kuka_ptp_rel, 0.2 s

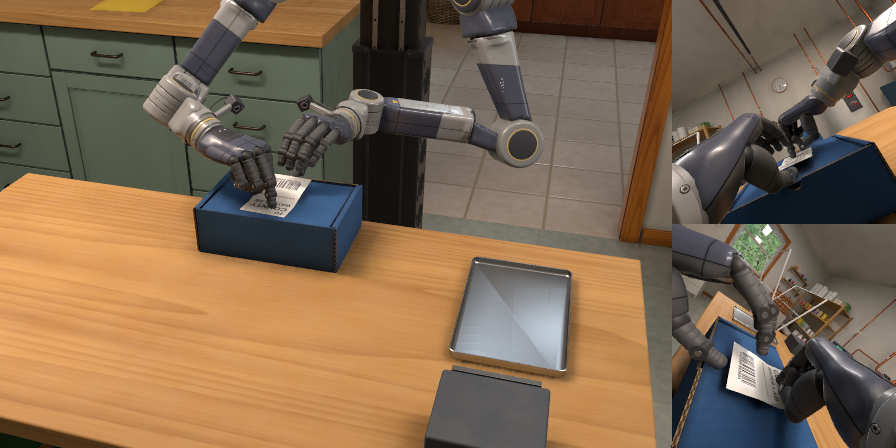R joints 41 45 -62 84 90 -56 -56, 548 -41 90, 23 46 -86, 30 80 51, 0, tips 21 44 80, 17 49 125, 6 43 74, -10 40 66, -22 38 60. L joints 51 19 -115 109 -70 -57 88, 461 -37 108, 79 -25 -56, -57 0 -82, 34, tips 15 -22 124, 21 -71 125, 4 -71 125, -12 -72 122, -28 -74 109. Torso joints 598. Base. Camera 1502 367 644, -83 -26 -50, -29 96 -1

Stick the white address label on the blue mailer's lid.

L: PTP_REL {A1 1.42, A2 1.63, A3 -4.26, A4 1.81, A5 -0.11, A6 -3.21, A7 0.59}
L: GRIP(34.3)
